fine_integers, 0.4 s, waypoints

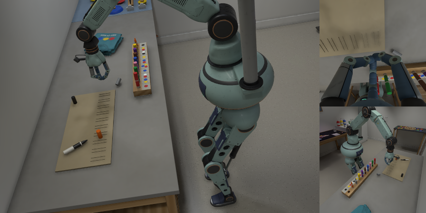R 557 -92 904, -1 1 -100, -59 -81 0, 0, tips 0 -3 140, 8 2 143, -6 5 142. Base. Camera 226 1161 1720, 4 -77 -64, -99 5 -13
55726,-9198,90393,-29828,9751,104,0,0,-271,14018,801,193,14296,-637,464,14193,0,0,0

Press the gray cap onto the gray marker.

53526,-13764,91673,-29973,9495,214,248,0,-732,14671,680,427,14623,-940,470,14625,1,-20,0
